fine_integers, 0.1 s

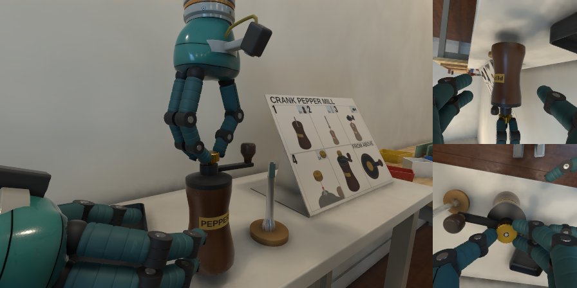R 380 -234 179, 1 -1 -100, -3 100 -1, 17, tips 0 -18 145, 12 17 147, -12 17 147. L 359 -143 108, 14 -90 -41, 99 16 -1, 80, tips 0 49 146, 12 -48 147, -12 -48 147. Base. Camera 177 -62 230, 73 -66 -17, -67 -74 0
38026,-23388,17941,-417,31270,-99,1737,0,-1770,14513,1151,1700,14664,-1151,1653,14658,35896,-14341,10846,13619,16074,-8927,7979,0,4903,14559,1151,-4787,14676,-1152,-4786,14676,0,0,0

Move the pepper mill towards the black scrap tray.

37696,-23004,16571,-429,31324,-32,234,0,-500,14005,1152,597,14244,-1151,650,14257,35898,-14354,10805,13619,16080,-8927,8042,0,4953,14563,1151,-4818,14676,-1151,-4817,14675,6,4,0
